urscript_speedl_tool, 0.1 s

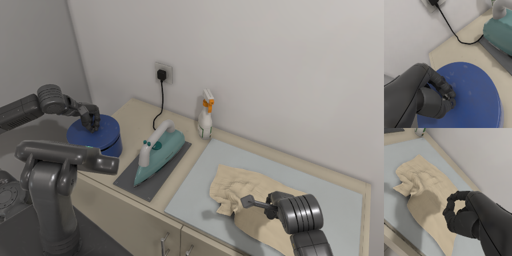R 246 695 390, -1 100 -5, 27 5 96, 0, tips 33 78 94, 28 110 122, 5 40 64, -10 38 59, -22 37 55. L -338 723 770, 5 100 -3, -43 0 -90, 4, tips 15 -38 124, 21 -51 125, 3 -63 124, -12 -52 121, -27 -54 109. Camera 836, 3 68 74, 100 -4 0

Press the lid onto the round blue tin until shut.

speedl(in_tool([0.000, 0.000, 0.000, 0.00, 0.00, 0.00]), a=5) # right
rq_move(255) # right
set_thumb([0.000, 0.000, 0.000]) # right
set_index([0.000, 0.000, 0.000]) # right
set_middle([0.000, 0.000, 0.000]) # right
set_ring([0.000, 0.000, 0.000]) # right
set_little([0.000, 0.000, 0.000]) # right
speedl(in_tool([-0.004, 0.001, 0.006, 0.00, 0.00, 0.00]), a=5) # left
rq_move(255) # left
set_thumb([0.000, 0.000, 0.000]) # left
set_index([0.000, 0.000, 0.000]) # left
set_middle([0.000, 0.000, 0.000]) # left
set_ring([0.000, 0.000, 0.000]) # left
set_little([0.000, 0.000, 0.000]) # left
